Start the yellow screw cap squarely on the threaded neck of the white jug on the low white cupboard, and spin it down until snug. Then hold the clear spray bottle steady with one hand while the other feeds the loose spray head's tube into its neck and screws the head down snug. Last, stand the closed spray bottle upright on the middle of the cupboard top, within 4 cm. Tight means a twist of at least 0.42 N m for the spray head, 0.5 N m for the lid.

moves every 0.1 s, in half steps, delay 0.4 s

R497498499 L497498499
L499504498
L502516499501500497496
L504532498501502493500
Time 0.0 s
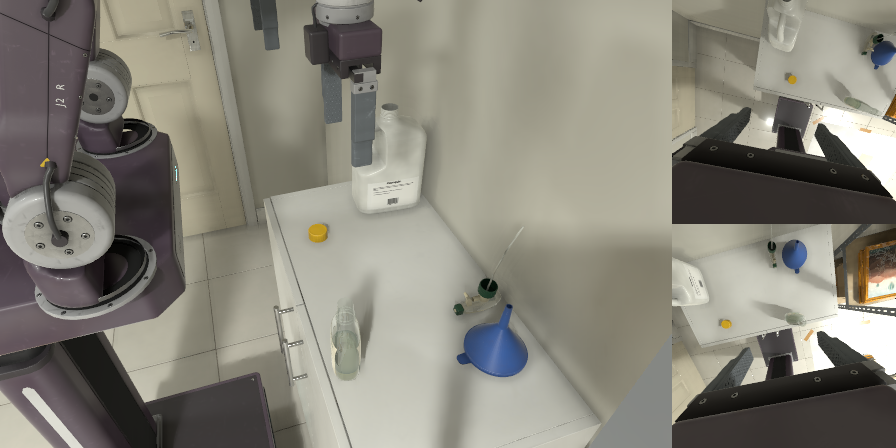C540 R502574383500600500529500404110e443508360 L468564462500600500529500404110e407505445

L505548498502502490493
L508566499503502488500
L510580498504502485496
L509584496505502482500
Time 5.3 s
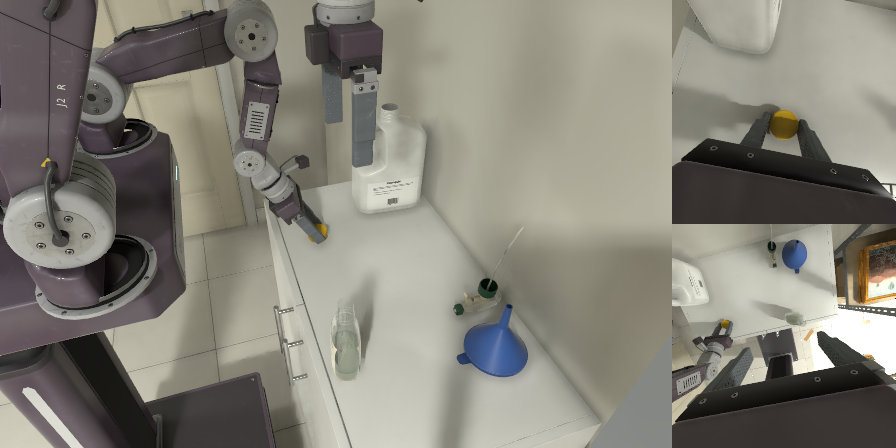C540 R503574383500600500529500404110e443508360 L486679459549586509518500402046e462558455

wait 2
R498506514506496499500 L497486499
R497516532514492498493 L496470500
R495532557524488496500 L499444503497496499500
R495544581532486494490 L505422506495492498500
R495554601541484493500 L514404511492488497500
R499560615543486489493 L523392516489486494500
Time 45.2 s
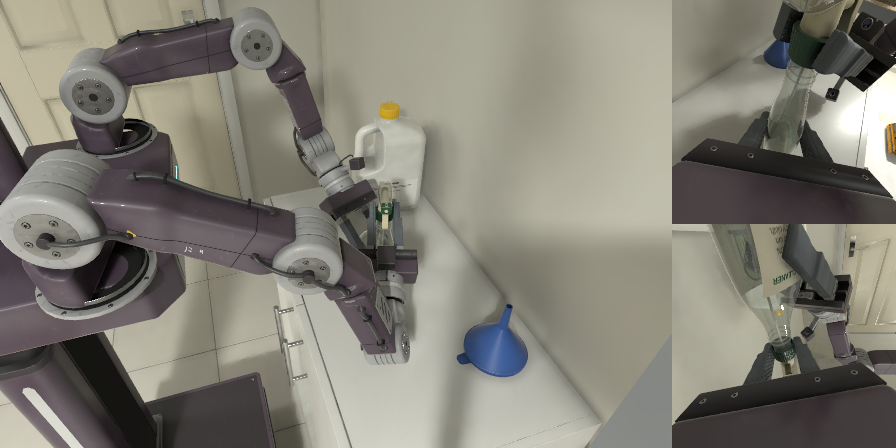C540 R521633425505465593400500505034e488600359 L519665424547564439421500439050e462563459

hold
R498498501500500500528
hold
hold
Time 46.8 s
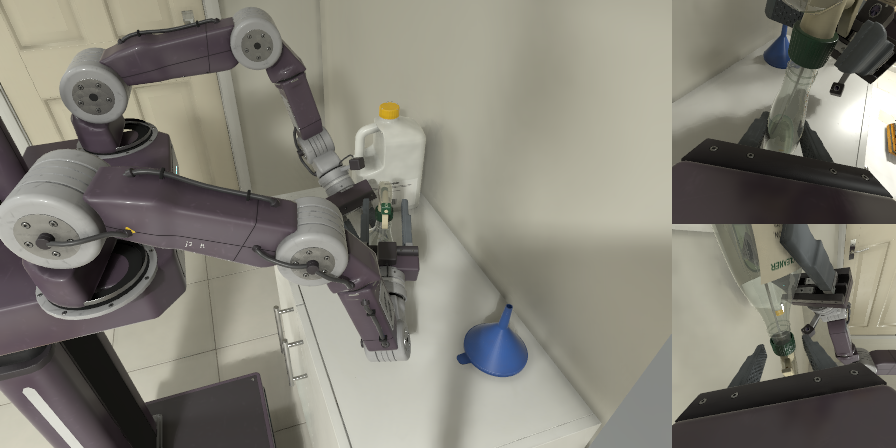C540 R521631425505468594400500506062e490593357 L519665424547564439421500439050e462563459

R460454498466462430500
R458470499467452414500
R463482497470444406500
R470488496471438403500
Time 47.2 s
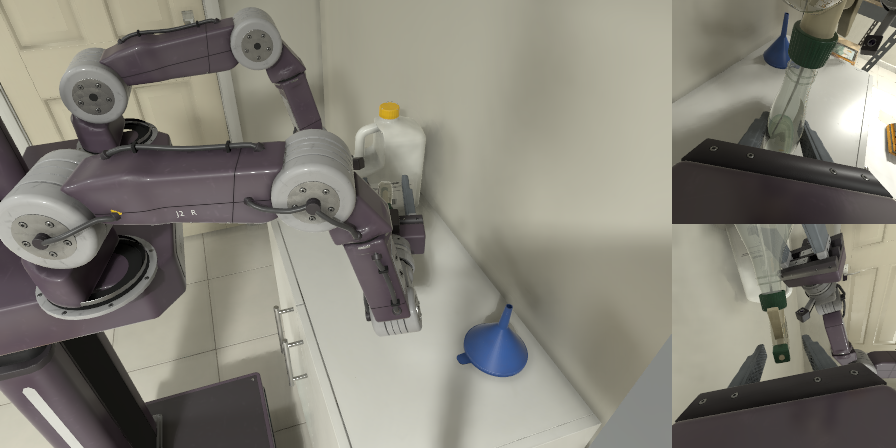C540 R519615422499487599401511501062e492566353 L519665424547564439421500439050e462563459

R479494497472434405500
R485500496473432407500
R494504496476430412500
R503504497475426417500
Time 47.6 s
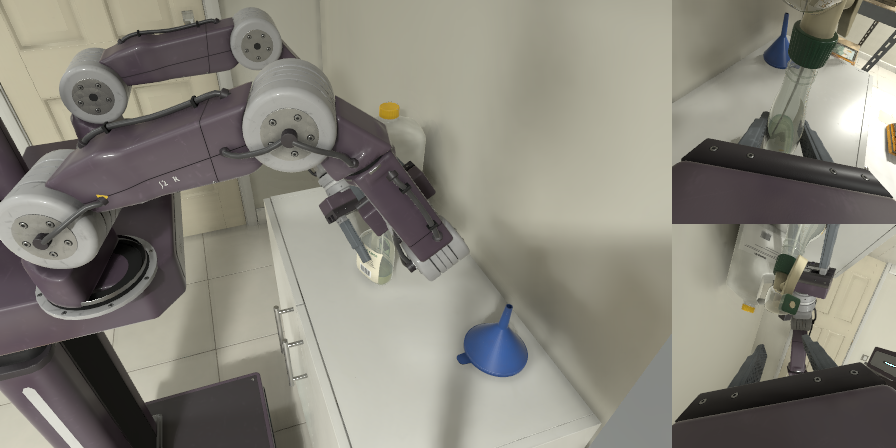C540 R511608421470520593427559465062e487548355 L519665424547564439421500439050e462563459

R510508498473422420500
R517512499472418425500
R527514501472412429500
R532516503471412436500
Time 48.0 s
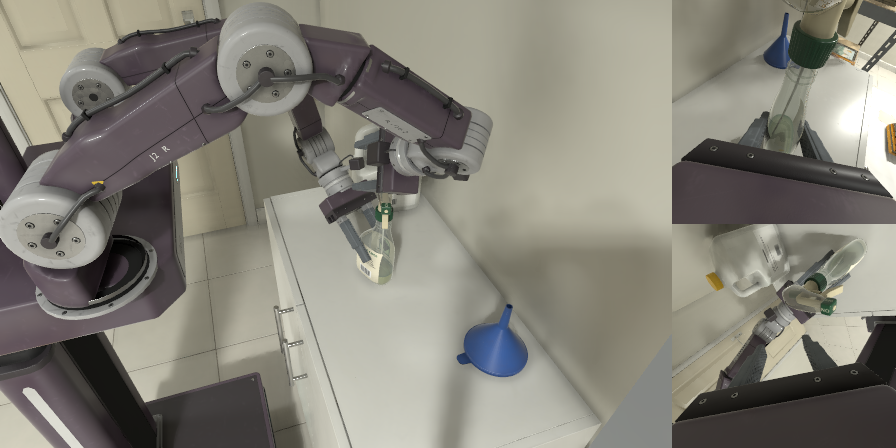C540 R508608420458562567502574433062e481538364 L519665424547564439421500439050e462563459

R536514506471420445500
R534510507474432457500
R525508506480450470500
R515506504487468482500
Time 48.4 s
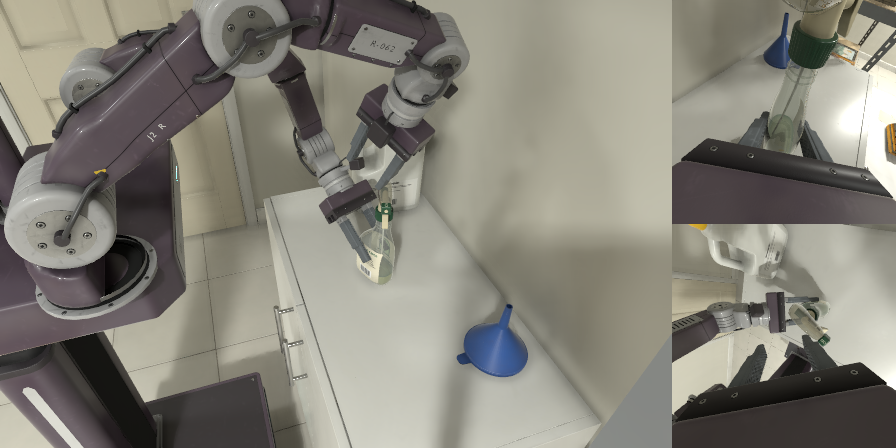C540 R511610419470589534568545442062e474533375 L519665424547564439421500439050e462563459

R505504502493486490500 L499500498
hold
R497500499500500500500
hold
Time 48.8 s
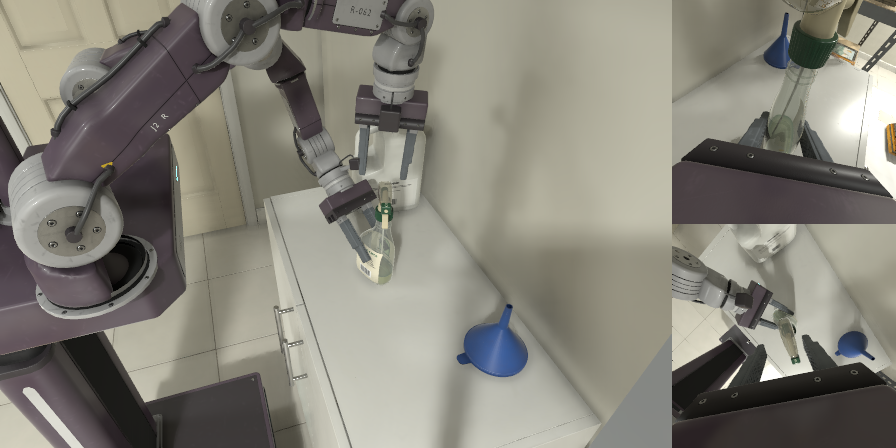C540 R520612421496600503599504488062e470534384 L519665424547564439421500439050e462563459

hold
R497504499
R497512499
R499526498
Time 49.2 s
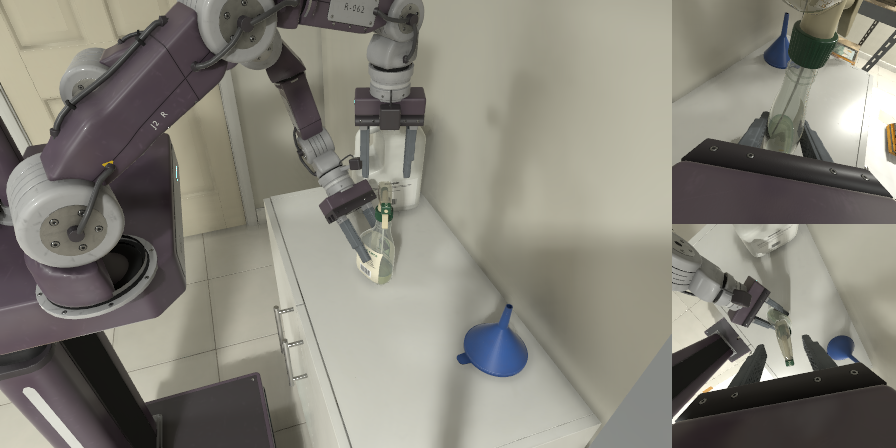C540 R521613421500600500600500495062e469534386 L519665424547564439421500439050e462563459

R499540498500500500497
R500554500
R498564501
R497564499
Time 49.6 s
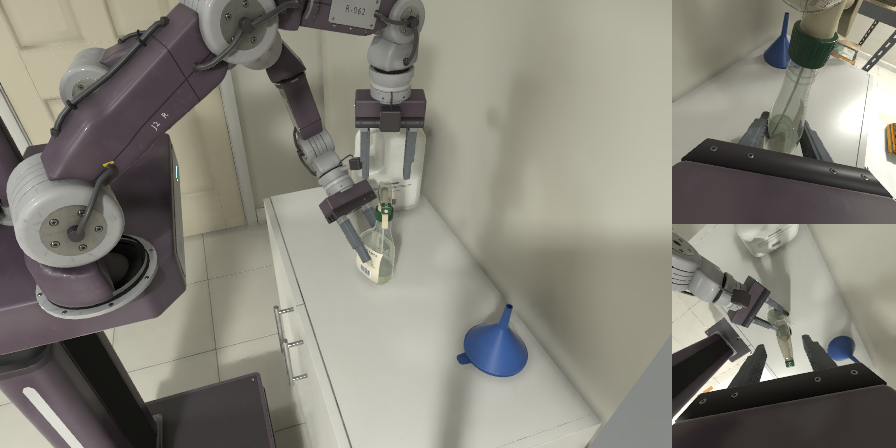C540 R521614422500600500600500495062e469534386 L519665424547564439421500439050e462563459

R497558497502500499497
R499542498
R499528498
R499514498
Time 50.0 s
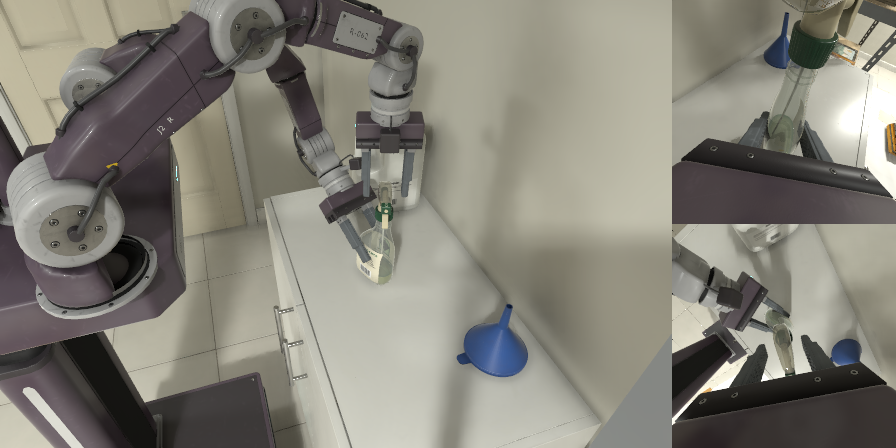C540 R521625422499600500600501495059e471538387 L519665424547564439421500439050e462563459

R497506499
hold
R497498499500500500460
R499498498500500500460
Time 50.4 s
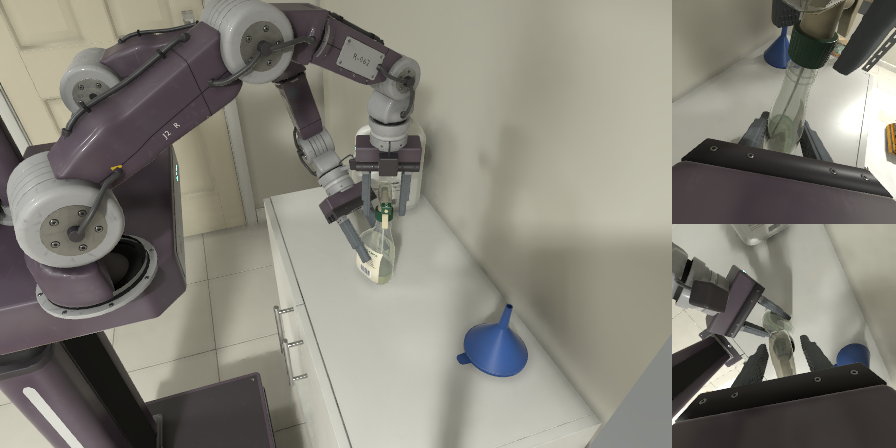C540 R521635422500600500600500495056e473541388 L519665424547564439421500439050e462563459

R499498498500500500460
R499498498500500500490
R497498499500500500490
R497498499500500500490
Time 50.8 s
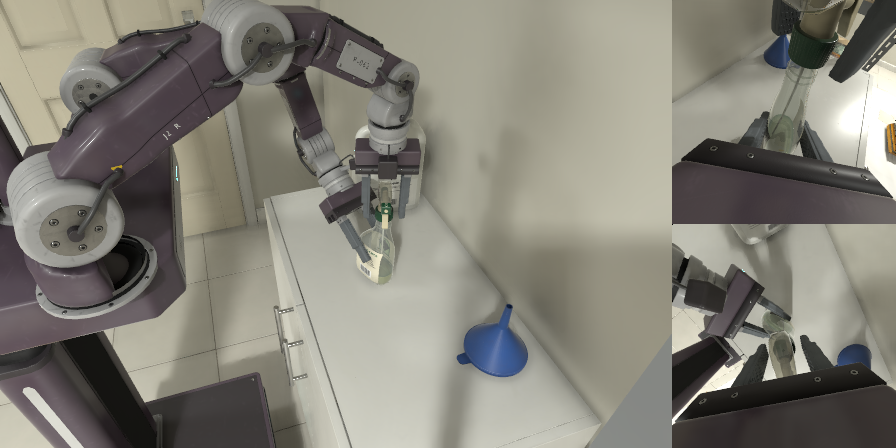C540 R521636422500600500600500495048e473542388 L519665424547564439421500439050e462563459

hold
hold
hold
hold
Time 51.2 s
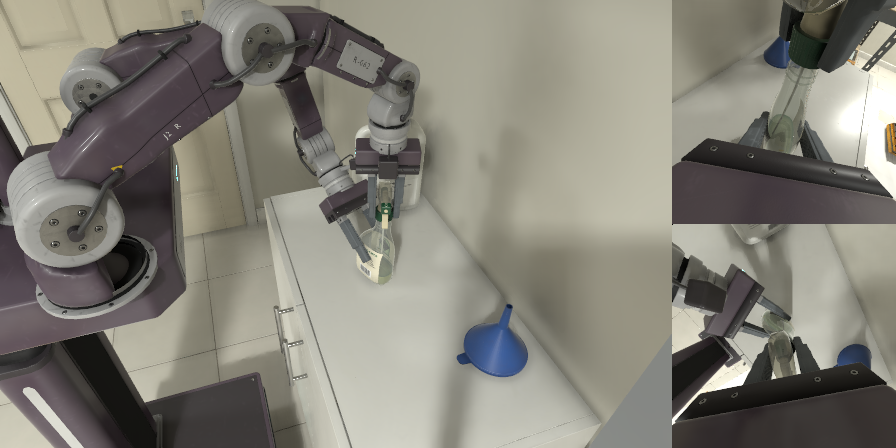C540 R521636422499600500600501495034e473542388 L519665424547564439421500439050e462563459

hold
hold
hold
R497498497
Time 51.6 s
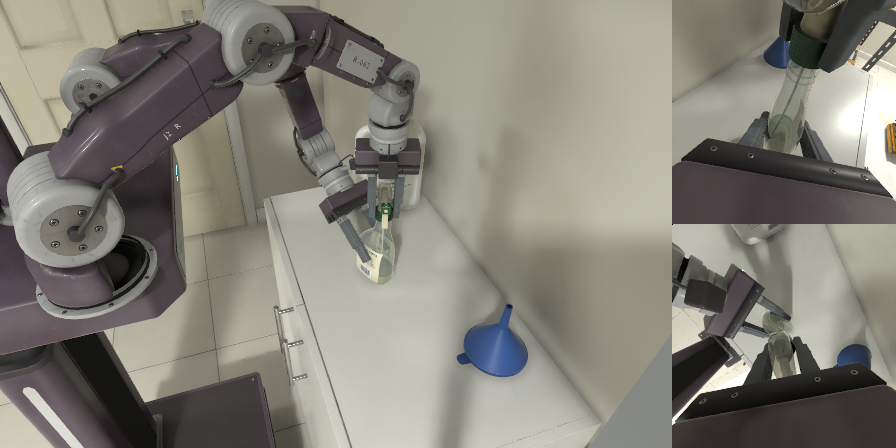C540 R521636422500600500600500495034e473542388 L519665424547564439421500439050e462563459

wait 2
R499498498500502500500
R499498498500512500500
R497498499500526500500
R497498499500548500500
R497498499500568500500
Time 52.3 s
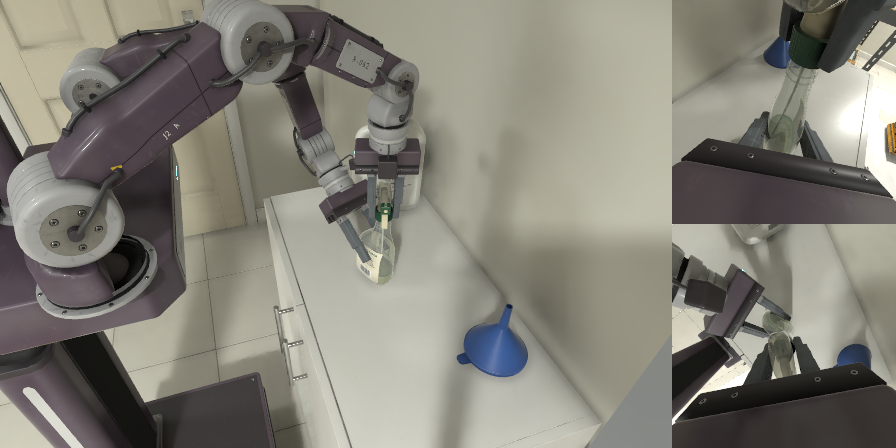C540 R521636421500600501600500495034e473541388 L519665424547564439421500439050e462563459

R499498498500586500500
R497498499498598501500
R497498499498604501500
R497498497500606500500
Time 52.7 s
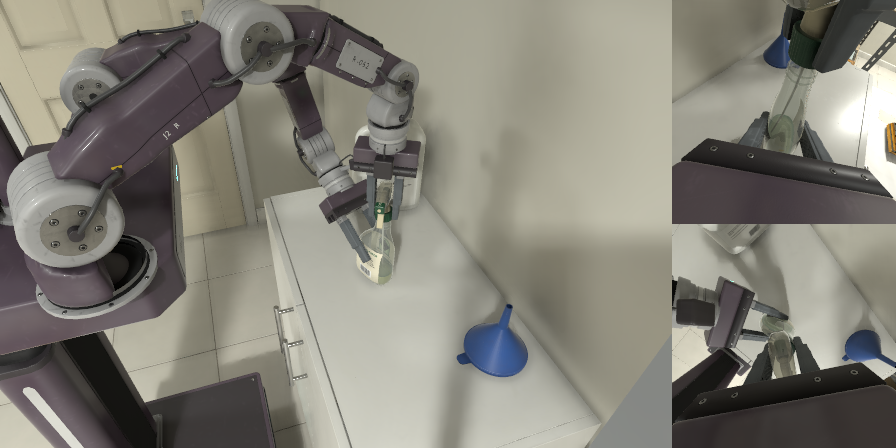C540 R521636421500600501597500476034e473541388 L519665424547564439421500439050e462563459

R497500497500606500500
R498498496500606500500
R497498499499606503500
R497498499499606503500
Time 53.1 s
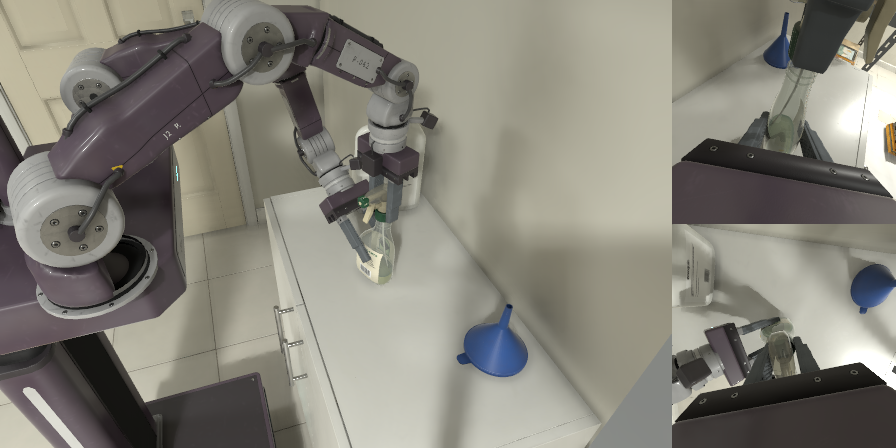C540 R521636422500600500552500414034e473542388 L519665424547564439421500439050e462563459

R497498499500606500500
R497498497500606500500
R497498497501604502500
R497498499501604502500
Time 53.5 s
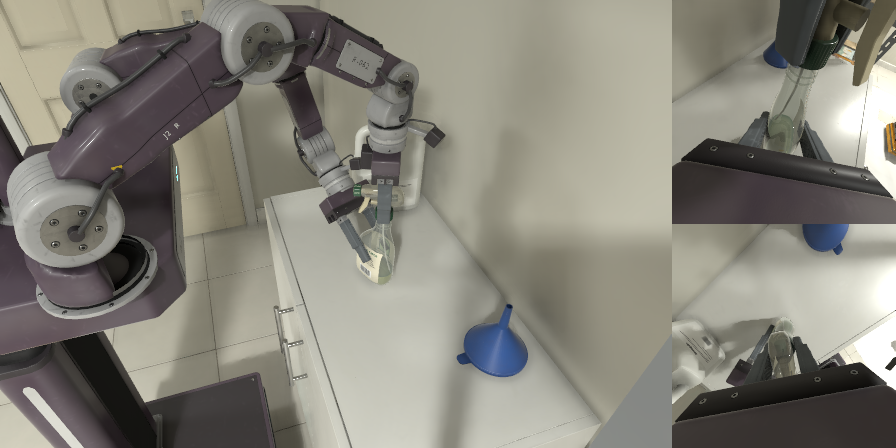C540 R521636421500600500477500403034e473541388 L519665424547564439421500439050e462563459

R497498499501606502500
R497498499501606502500
R497498499501606502500
R497498499501604502500
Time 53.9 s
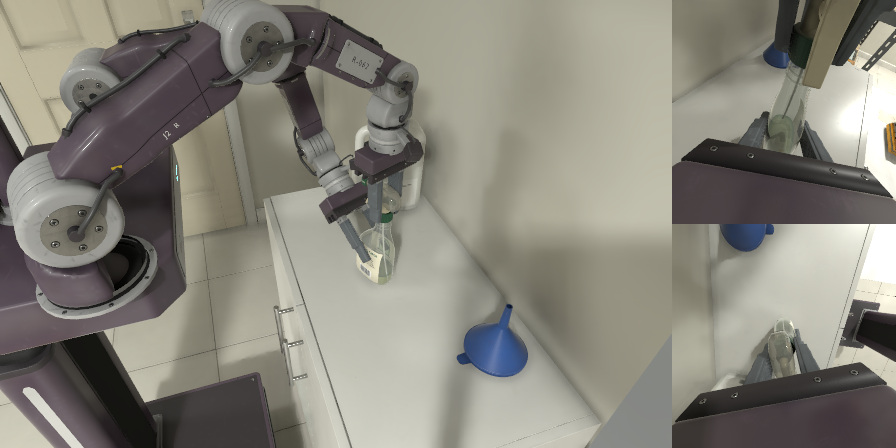C540 R521636421500600500421500438034e473541388 L519665424547564439421500439050e462563459

R497498499501594502500
R497498499501580502500
R497498499501558502500
R497498499500538500500
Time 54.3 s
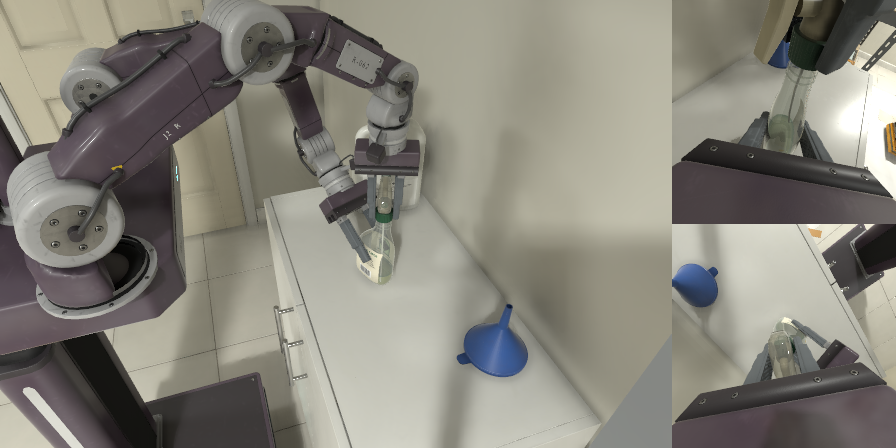C540 R521637421500600500402500520034e473541388 L519665424547564439421500439050e462563459

R497498499500520500500
hold
hold
R497498499501500502532
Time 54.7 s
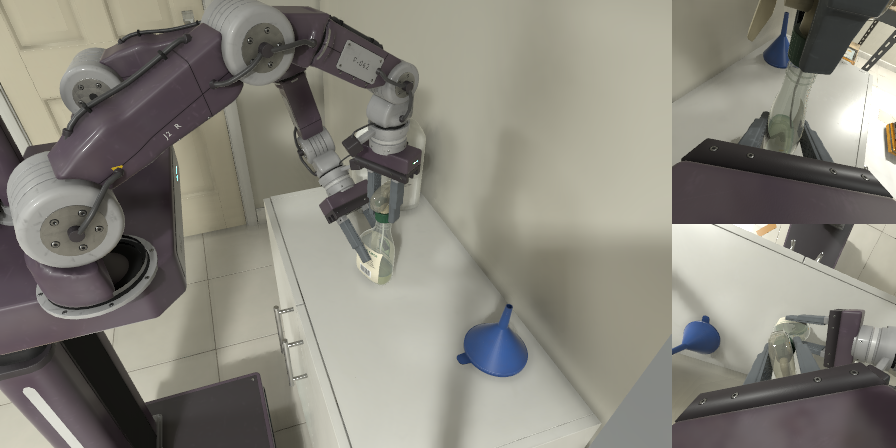C540 R521637421500600500423500563034e473542388 L519665424547564439421500439050e462563459

hold
hold
hold
hold
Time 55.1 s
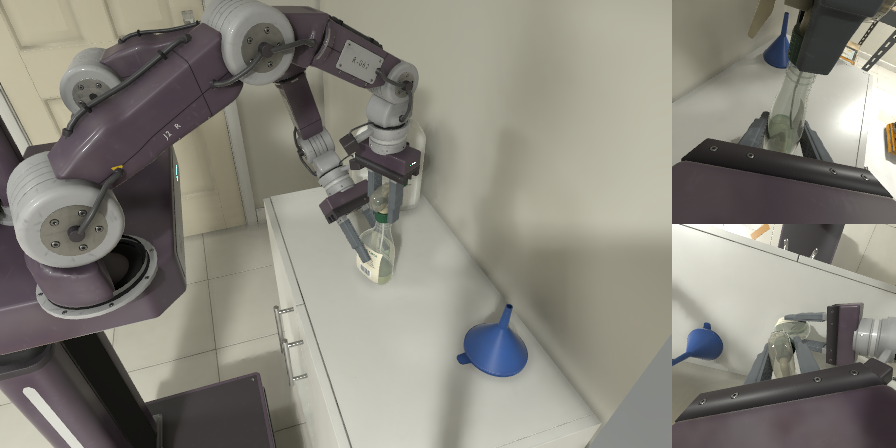C540 R521637421500600500429500570034e473542388 L519665424547564439421500439050e462563459

hold
R499496498
R497480499
R497458499
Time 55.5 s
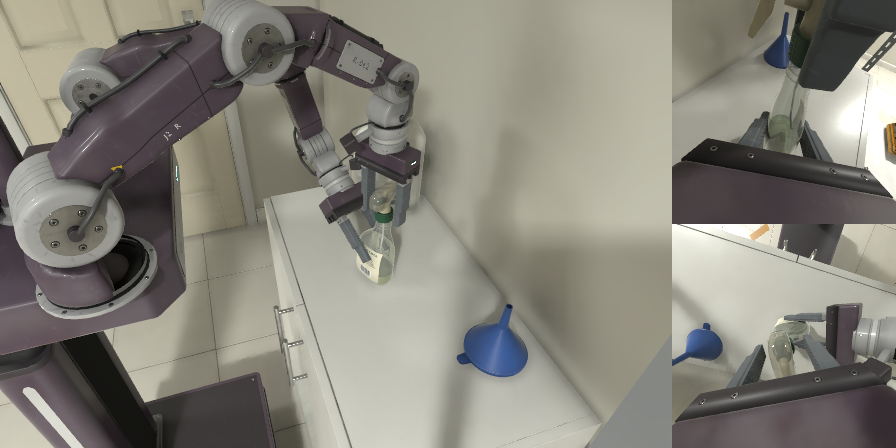C540 R521636421500600500429500570066e473542388 L519665424547564439421500439050e462563459

R497434499500494500500
R499420498500484500500
R499426498500468500500
R499442498500450500500
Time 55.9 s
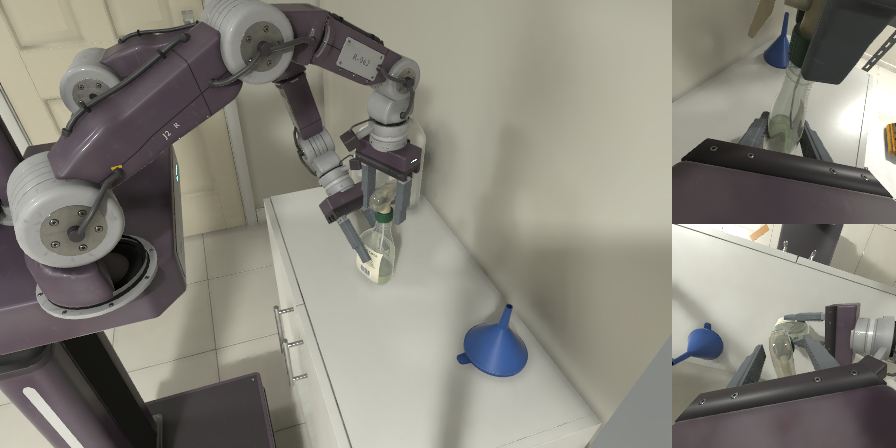C540 R521635421499600500429500570066e473541388 L519665424547564439421500439050e462563459

R499462498500422500500
R499480498500400500500
R497494499500390500500
R497498499500388500500
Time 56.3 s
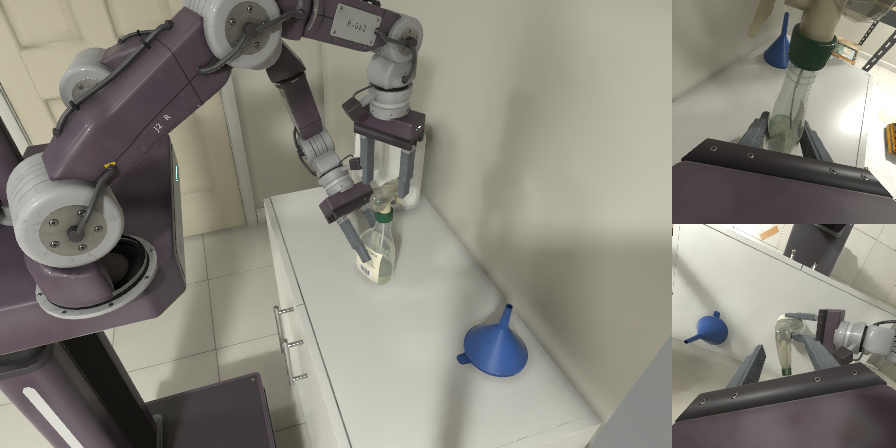C540 R521619421500600500418500557066e470536386 L519665424547564439421500439050e462563459

R497498499500386500500
R499498498500386500504
R499500498500388500500
R497500499500388500500
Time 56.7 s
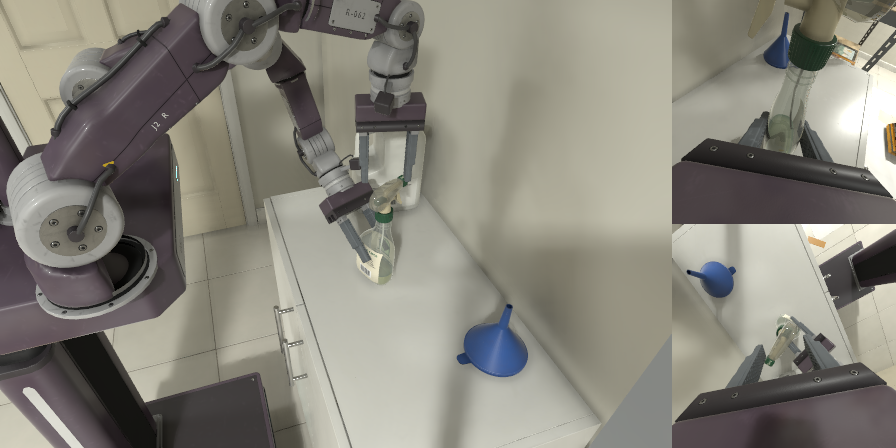C540 R521615421500600500401500488066e469534386 L519665424547564439421500439050e462563459

R497498499500388500500
R497498499500388500500
R499500498500388500500
R499500498500388500500
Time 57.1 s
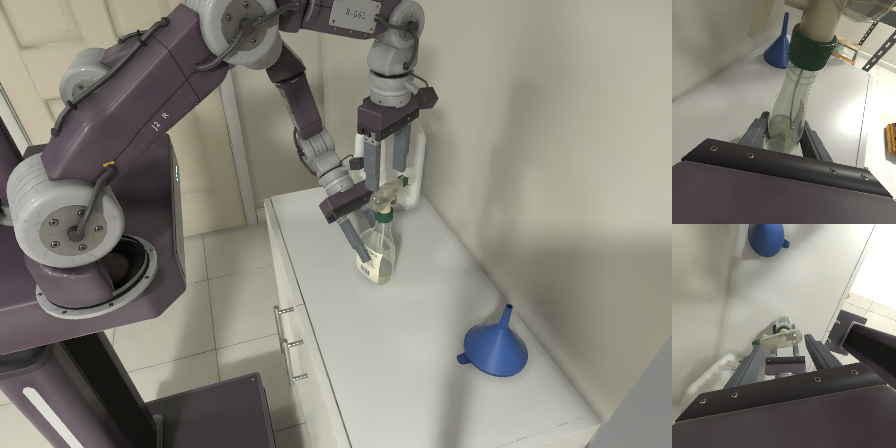C540 R521615421500600500442500419070e469534386 L519665424547564439421500439050e462563459

R499498498500388500500
R497498499500386500500
R497498499500386500500
R497498499500388500500
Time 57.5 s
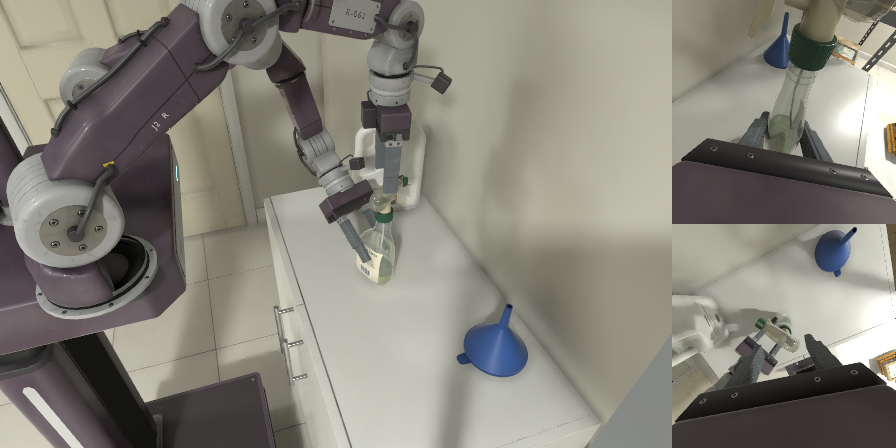C540 R521615421500600500520500402070e469534386 L519665424547564439421500439050e462563459

R499498498500388500500
R499500498500388500500
R497500499500388500500
R497498499502388499500
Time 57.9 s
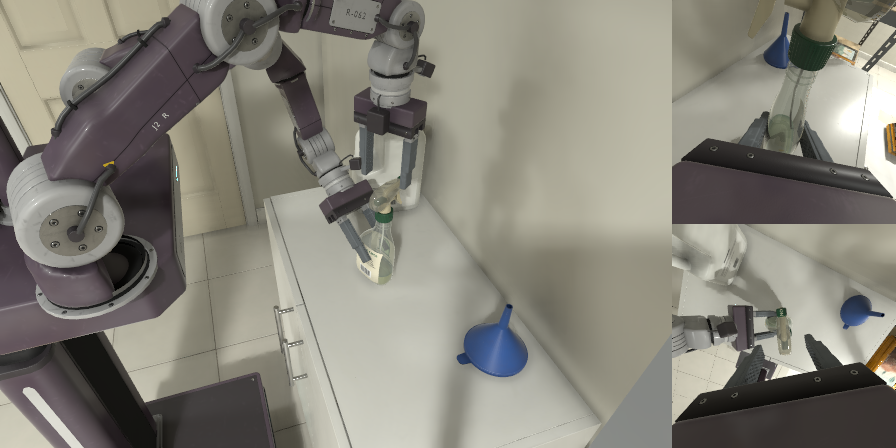C540 R521615421500600500586500449070e469535386 L519665424547564439421500439050e462563459

R497498499502388499500
R499498498499388498500
R499500498499386498500
R497500499500386500500
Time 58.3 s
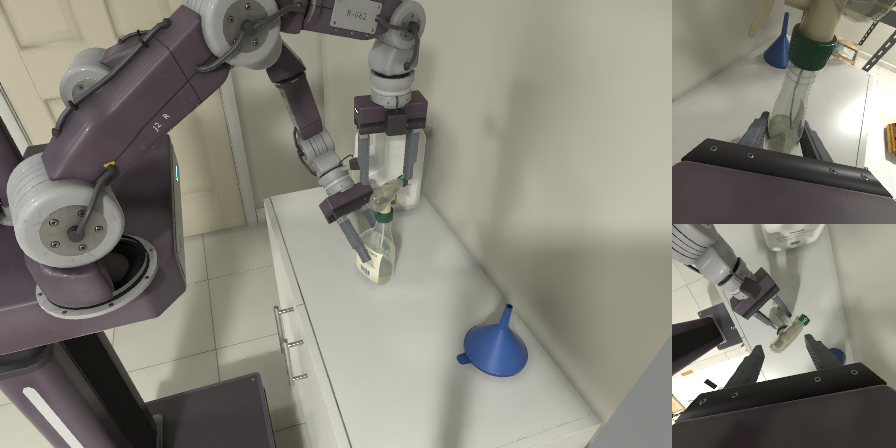C540 R521615421499600500596501528070e469535386 L519665424547564439421500439050e462563459

R497502499500388500500
R499506498502392499500
R499522498502408499500
R499540498500430500500
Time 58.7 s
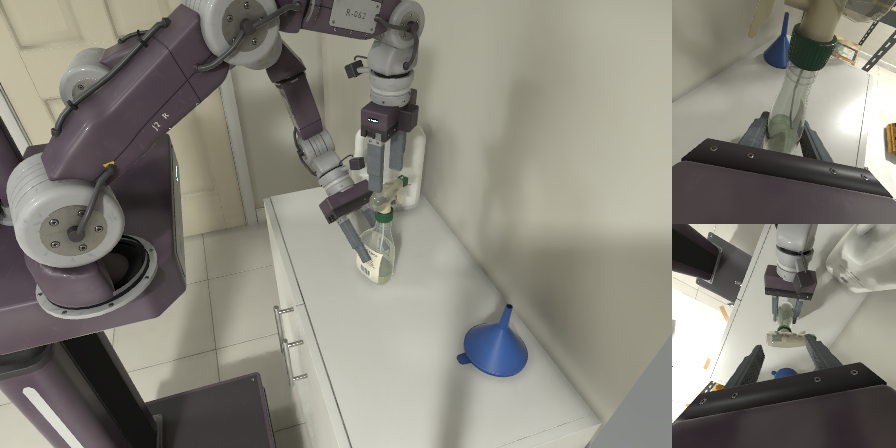C540 R521615421500600500544500590070e469535386 L519665424547564439421500439050e462563459

R497562499500458500500
R497576499502480499500
R497568499
R497550499
